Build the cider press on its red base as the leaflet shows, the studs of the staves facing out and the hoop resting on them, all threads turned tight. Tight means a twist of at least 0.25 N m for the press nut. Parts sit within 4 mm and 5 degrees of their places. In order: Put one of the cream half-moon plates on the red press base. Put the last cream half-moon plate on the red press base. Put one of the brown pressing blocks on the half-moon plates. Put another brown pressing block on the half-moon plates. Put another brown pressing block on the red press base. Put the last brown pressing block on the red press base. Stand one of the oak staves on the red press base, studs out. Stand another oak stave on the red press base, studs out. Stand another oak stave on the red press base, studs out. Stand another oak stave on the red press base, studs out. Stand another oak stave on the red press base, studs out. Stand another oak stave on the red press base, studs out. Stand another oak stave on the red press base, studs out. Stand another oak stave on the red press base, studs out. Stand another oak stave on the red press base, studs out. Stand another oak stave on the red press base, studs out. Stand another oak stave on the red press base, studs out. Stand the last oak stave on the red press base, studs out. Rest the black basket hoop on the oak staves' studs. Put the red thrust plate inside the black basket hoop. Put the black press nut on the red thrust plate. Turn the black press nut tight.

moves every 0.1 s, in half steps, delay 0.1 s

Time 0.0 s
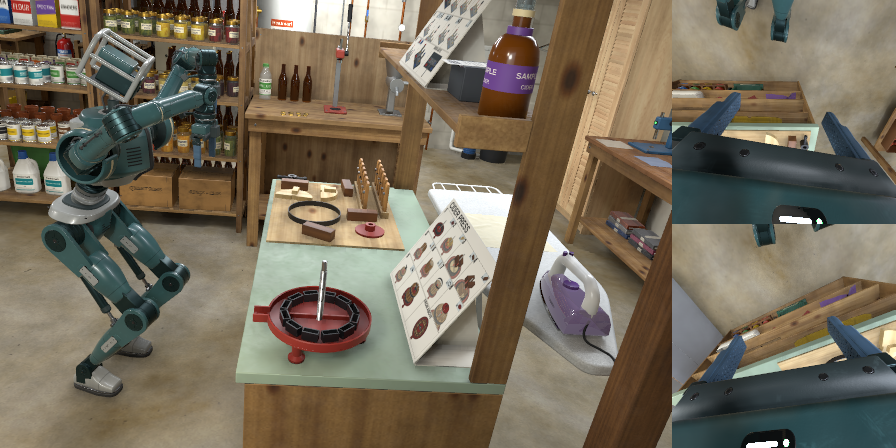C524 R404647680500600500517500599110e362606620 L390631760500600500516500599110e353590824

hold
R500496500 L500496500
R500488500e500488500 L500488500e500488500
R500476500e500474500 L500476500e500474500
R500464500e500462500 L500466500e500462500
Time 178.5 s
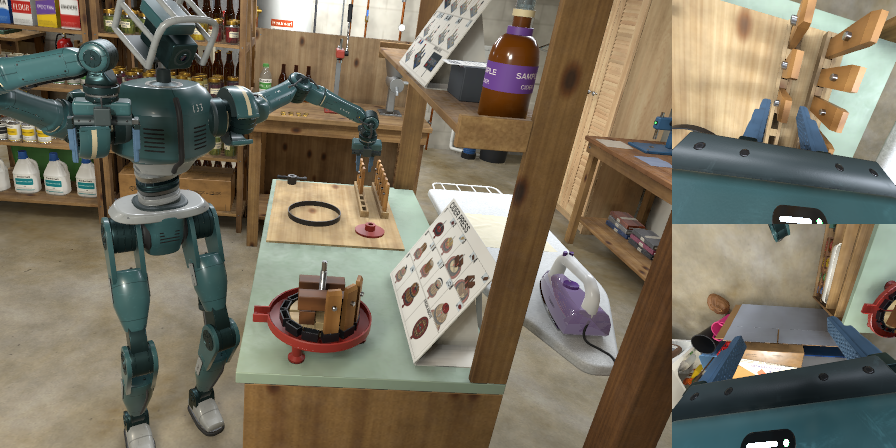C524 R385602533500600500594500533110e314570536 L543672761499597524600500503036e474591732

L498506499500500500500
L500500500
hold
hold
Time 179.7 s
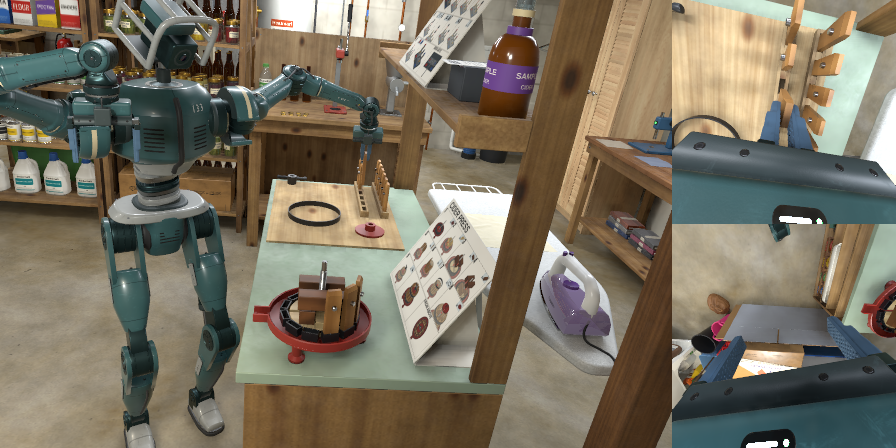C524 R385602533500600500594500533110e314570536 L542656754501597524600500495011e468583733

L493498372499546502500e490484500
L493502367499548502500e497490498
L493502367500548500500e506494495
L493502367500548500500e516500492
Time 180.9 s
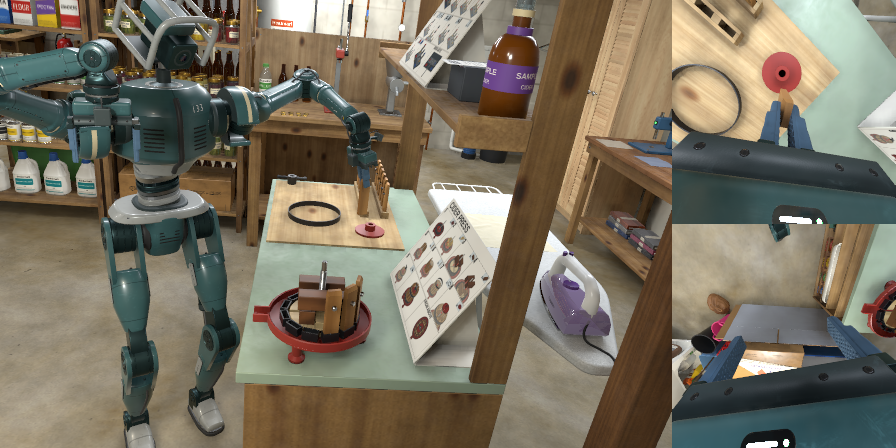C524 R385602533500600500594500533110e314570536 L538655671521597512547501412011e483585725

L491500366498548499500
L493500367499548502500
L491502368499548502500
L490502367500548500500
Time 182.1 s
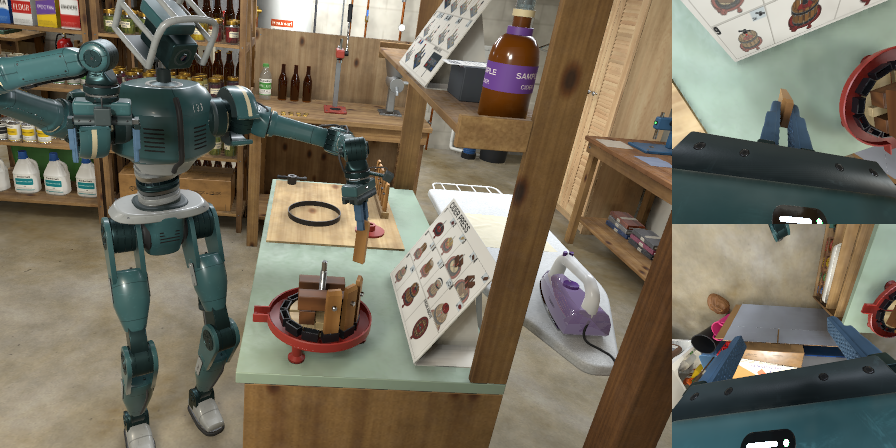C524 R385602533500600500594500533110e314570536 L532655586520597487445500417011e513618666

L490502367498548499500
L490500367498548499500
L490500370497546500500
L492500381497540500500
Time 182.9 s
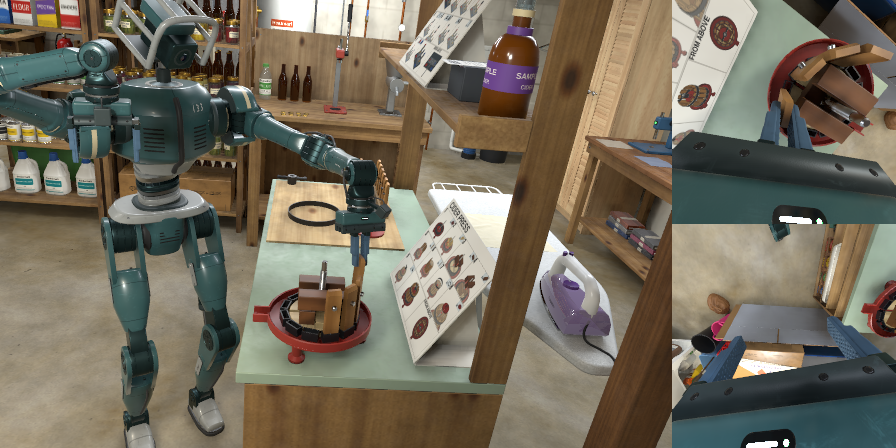C524 R385602533500600500594500533110e314570536 L528655535508597478406500466011e497611617

L504500491498504499500
hold
hold
hold
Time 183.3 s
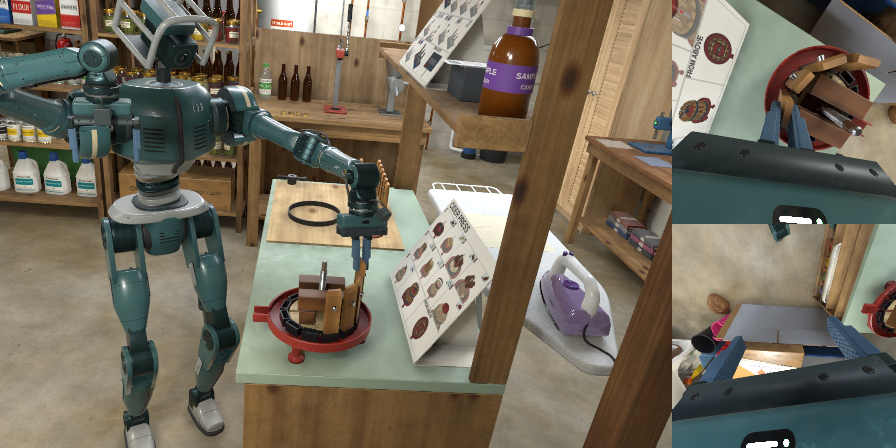C524 R385602533500600500594500533110e314570536 L528655532507597477404500471011e493609612

L502500501
L499502502
L495502504501498498500
L492506504
L495508504501498498500
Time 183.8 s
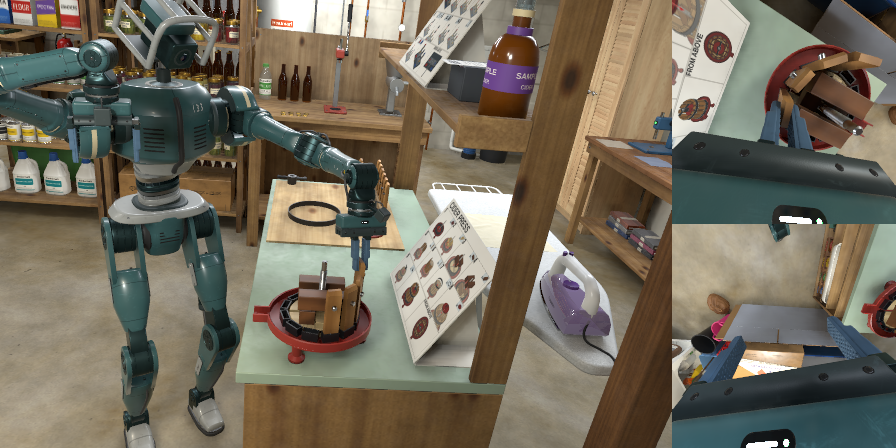C524 R385602533500600500594500533110e314570536 L528655532508597477405501470011e494610613

L498508503
L500508500
L500510500
L500512500
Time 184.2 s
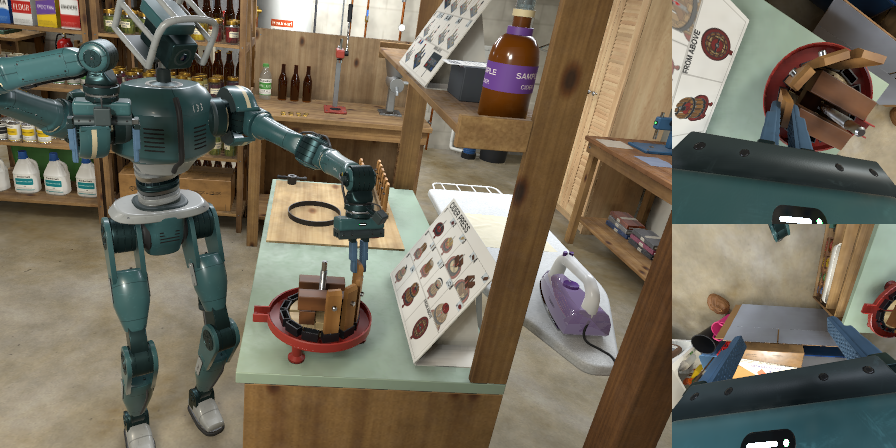C524 R385602533500600500594500533110e314570536 L527657532508597478405501470011e495611614

L500512500
L500512500
L500510500
L500510500
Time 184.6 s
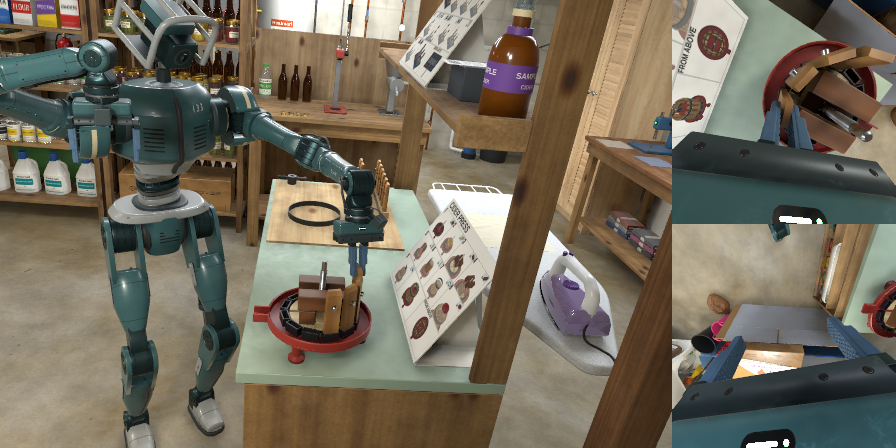C524 R385602533500600500594500533110e314570536 L527660532509597478405501470011e494612614

L499510502
L500510503
L502508501
hold
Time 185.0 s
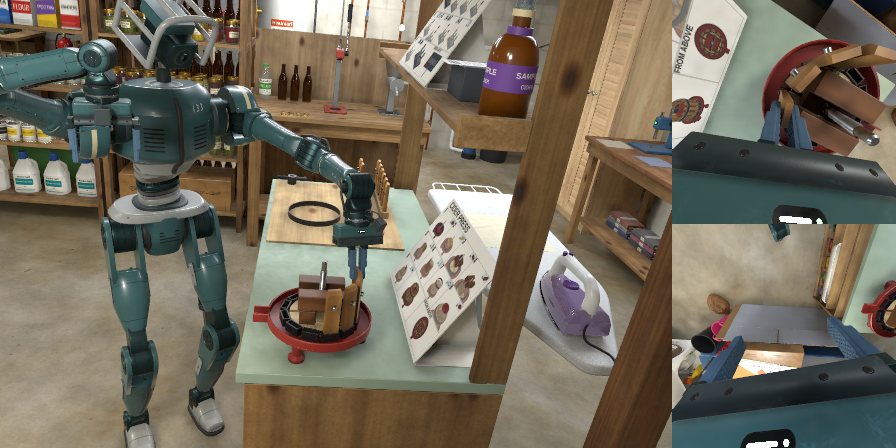C524 R385602533500600500594500533110e314570536 L527661532509597477405501470011e495613615

L500506500
hold
hold
L500500500
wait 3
L500500500500500500513
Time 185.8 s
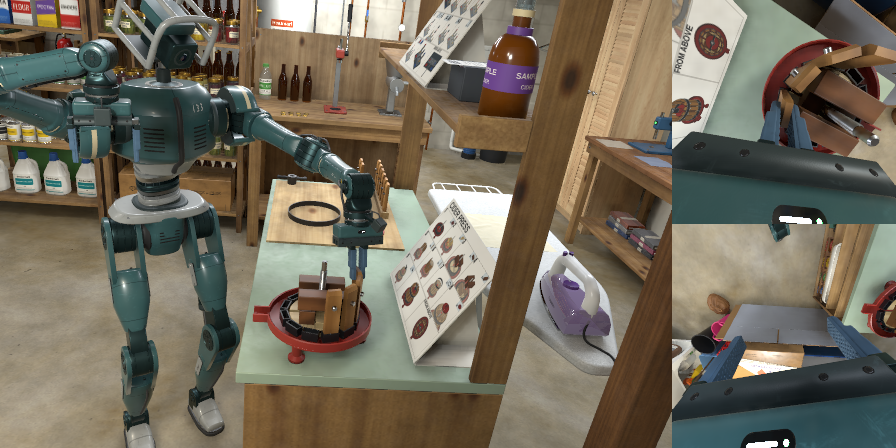C524 R385602533500600500594500533110e314570536 L527661532509597478405501470011e494613614

hold
hold
hold
L500494500
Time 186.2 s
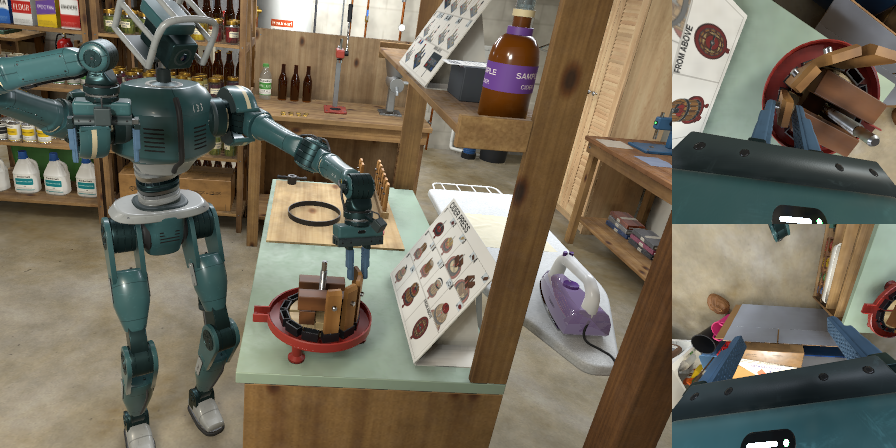C524 R385602533500600500594500533110e314570536 L527661532509597478405501470024e494613614

L500470500
L501452506500498500500
L503452520500492500500
L503468542502486501500
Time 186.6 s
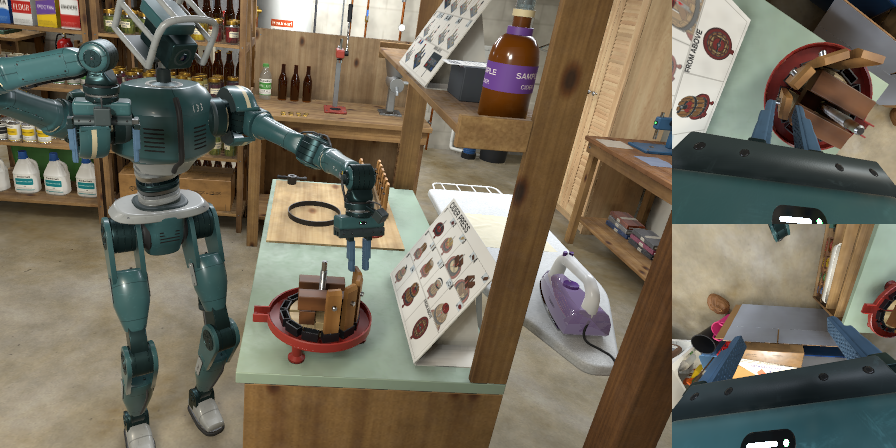C524 R385602533500600500594500533110e314570536 L527655533509597478405502468024e495611615

L506484575502476501500
L508496599500466500500
L508502619499460502500
L510502630500456503503
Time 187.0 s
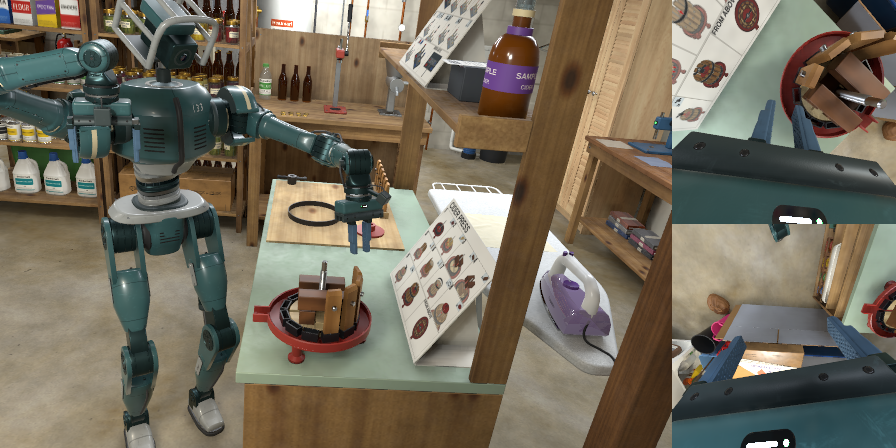C524 R385602533500600500594500533110e314570536 L529651550514597480413502450024e505614630

L511502636502454501500
L509500637502454501500
L509500637502454504500
L509500637500454503500
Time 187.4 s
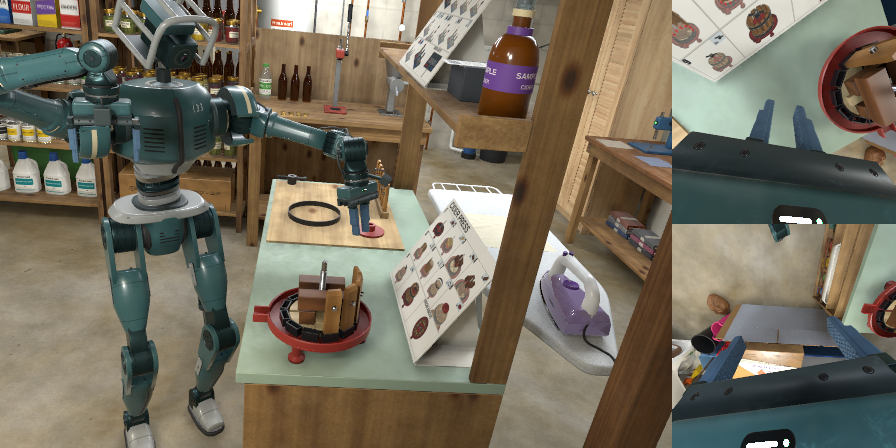C524 R385602533500600500594500533110e314570536 L531651578519597485435501424027e513617657

L509502637502452501500
L511502638502452501500
L511500638502454501500
L509500637502454501503
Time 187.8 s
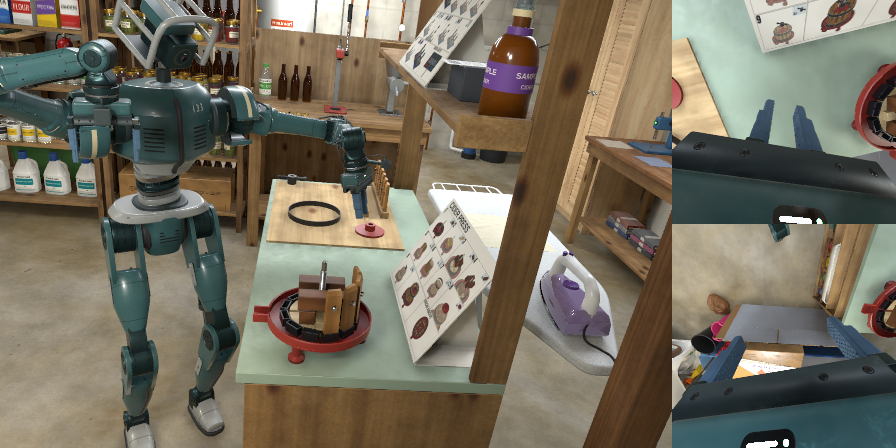C524 R385602533500600500594500533110e314570536 L533652607523597492464501407027e512613683

L509500637500454503500
L509500637500452503500
L509500637502452501500
L508498636500454500500
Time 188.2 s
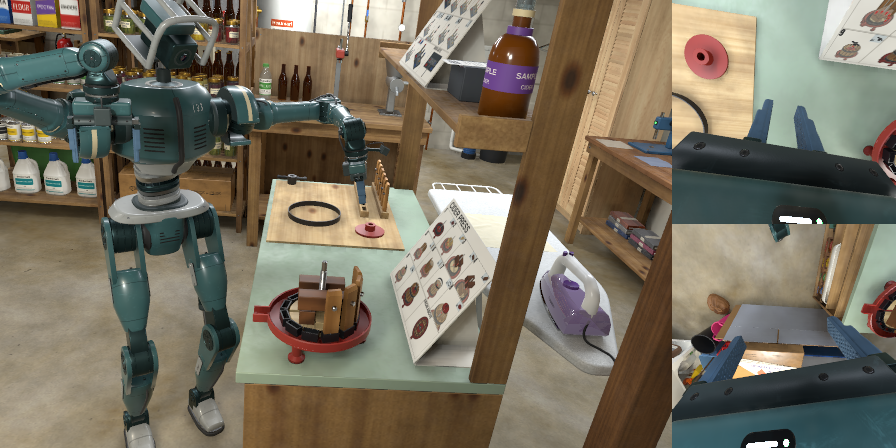C524 R385602533500600500594500533110e314570536 L535652637524597500498500400030e502601707

L508498636500454500500
L511498636500454500500e423448562
L511500636502454501500
L509500634502454501503
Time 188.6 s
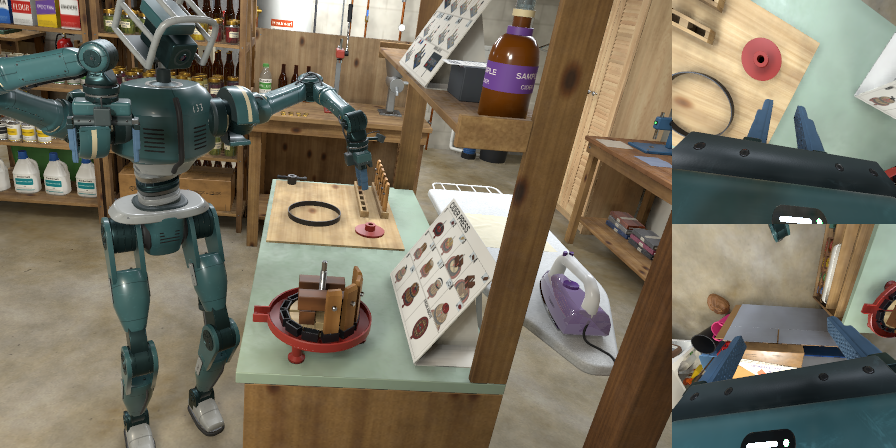C524 R385602533500600500594500533110e314570536 L536652666522597508532500405030e486587723

L508498636500454500500
L508498636501454498500
L508500636501454498500e446486525
L508500636500454500500e454494521
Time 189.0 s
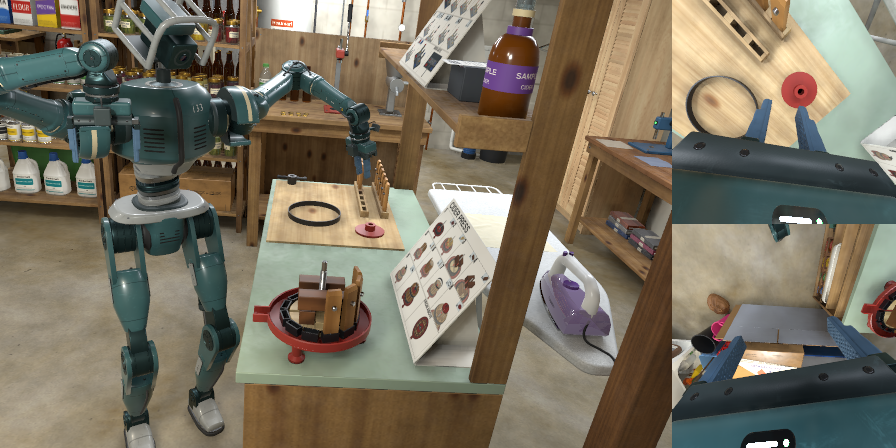C524 R385602533500600500594500533110e314570536 L538652695519597515562500421033e471579731

L508500636500454500500e465494514
L508498636502454501500e473496510
L507498633501454498500e482500507
L508498636501454498500e491506506
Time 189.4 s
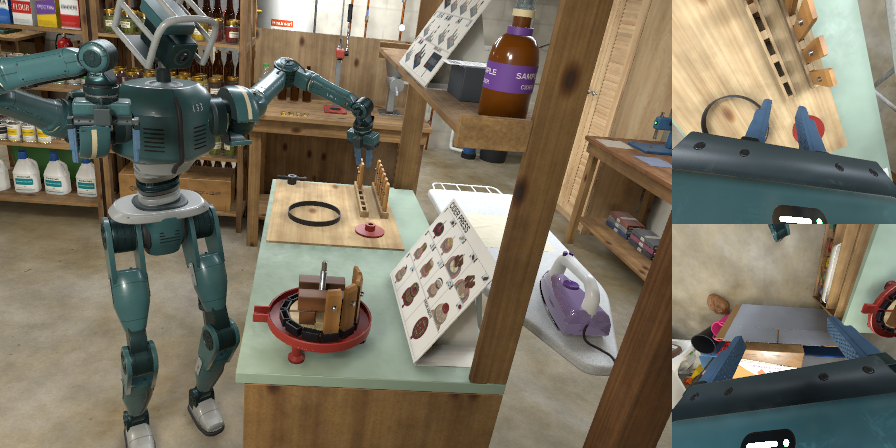C524 R385602533500600500594500533110e314570536 L539652724512597520585500447033e463578734

L508498636501454498500e503510502
L507500633500456500503e516516499
L507500633502456501500e528524496
L507502630503456500500
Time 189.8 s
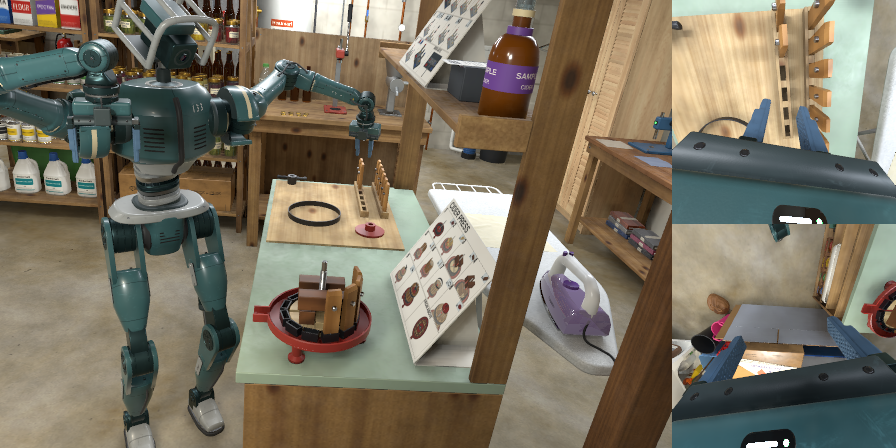C524 R385602533500600500594500533110e314570536 L540652753505597523598500478036e463581735

L507518608503462500500
L505538579501472498500
L504552545501484498500
L501554518
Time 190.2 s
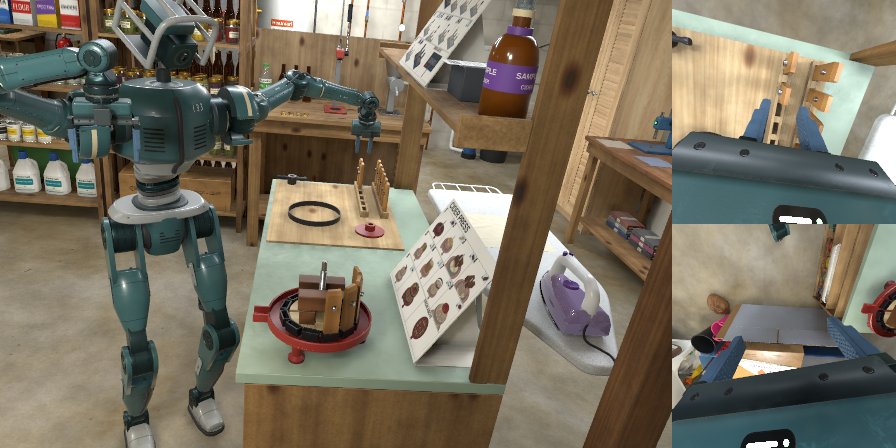C524 R385602533500600500594500533110e314570536 L541657774499597524600500503036e471588733

L503536502
hold
hold
L498500499
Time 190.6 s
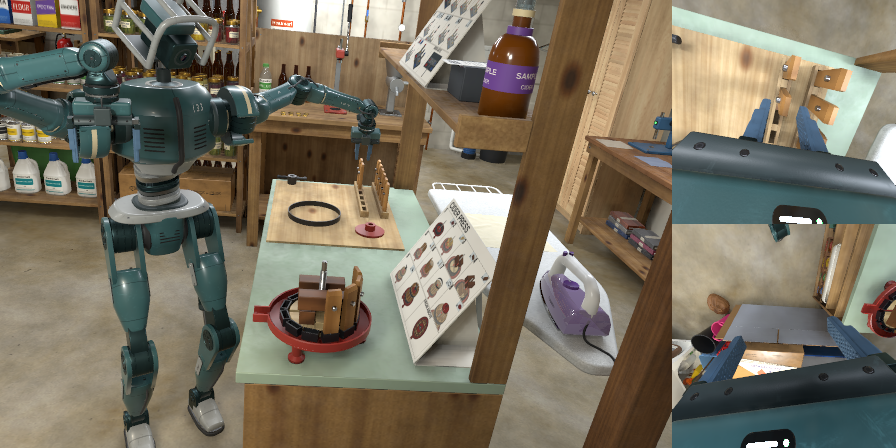C524 R385602533500600500594500533110e314570536 L541663775499597524600500504036e474592733

hold
L500500500
L500502500
L503522500
L506544499499500502500
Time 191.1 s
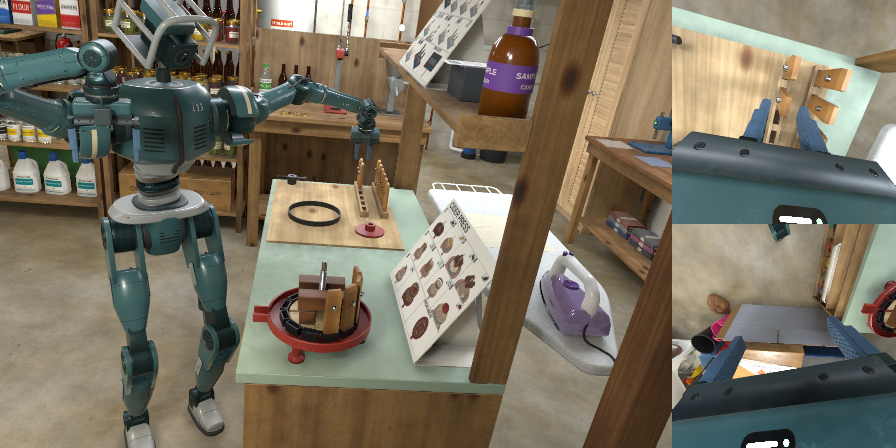C524 R385602533500600500594500533110e314570536 L541663775499597524600500504036e474592733

L507554498
L504550498500500500464
L500530500
hold
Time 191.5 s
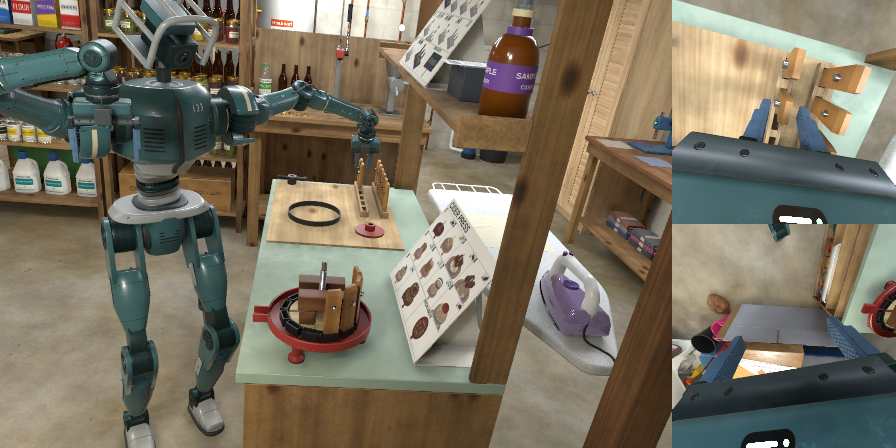C524 R385602533500600500594500533110e314570536 L542673774499597524600500504034e477597732

hold
L500500500
hold
L500498500
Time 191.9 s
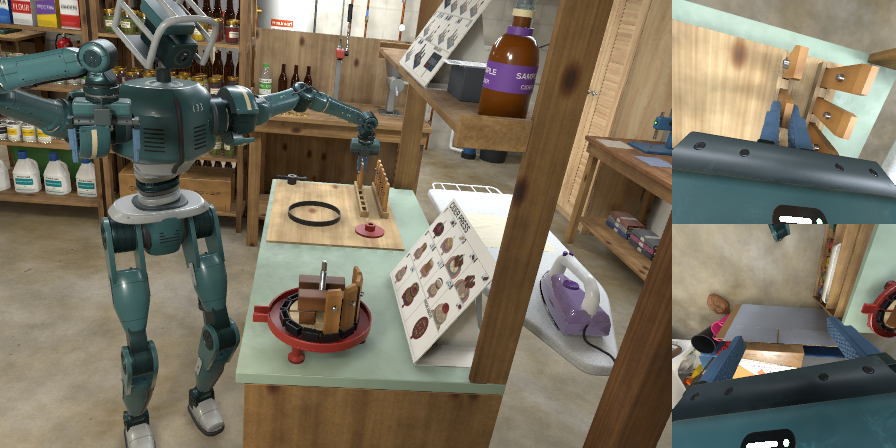C524 R385602533500600500594500533110e314570536 L542674774499597524600500504011e477598731

L500474500
L500446500
L498422489500504500500e481462508
L499414472500510500500e470454510
